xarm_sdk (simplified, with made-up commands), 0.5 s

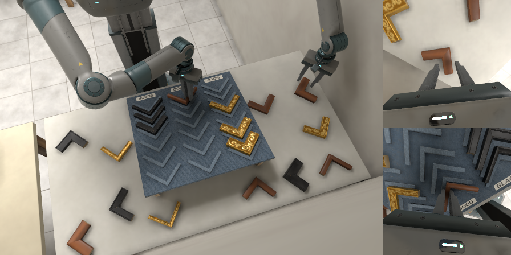R 361 200 81, 21 2 -98, -63 -76 -15, 13. L 384 746 54, 0 0 -100, -69 -73 0, 52. Base. Camera 903 122 1086, -36 6 -93, 20 98 -2
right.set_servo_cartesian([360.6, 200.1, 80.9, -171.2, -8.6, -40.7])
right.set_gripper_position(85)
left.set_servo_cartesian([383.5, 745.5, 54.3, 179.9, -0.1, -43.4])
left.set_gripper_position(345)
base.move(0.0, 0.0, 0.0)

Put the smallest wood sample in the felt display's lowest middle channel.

right.set_servo_cartesian([363.7, 200.2, 67.6, -171.9, -8.7, -40.6])
right.set_gripper_position(0)
left.set_servo_cartesian([381.4, 747.2, 20.8, 180.1, 0.3, -43.9])
